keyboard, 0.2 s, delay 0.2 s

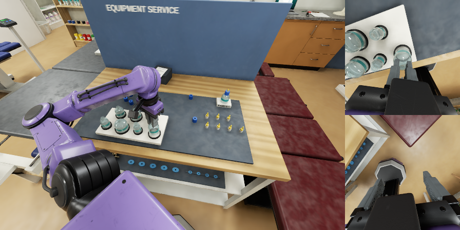R 456 358 -10, 0 100 0, 71 0 -71, 94. L -84 453 371, 0 100 0, 78 0 -62, 16. Base. Head 41 48. Camera 570, 0 74 67, 100 0 0

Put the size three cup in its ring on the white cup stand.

L> f5 x7
